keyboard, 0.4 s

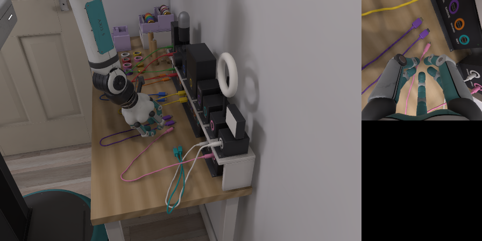R -103 619 803, 37 87 33, 44 15 -89, 26, tips 0 -21 147, 20 -7 147, 13 17 146, -12 17 147, -20 -7 146. Base. Camera 682, -1 60 80, 100 2 0

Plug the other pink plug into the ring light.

> d12 f8 w11 i1 q1
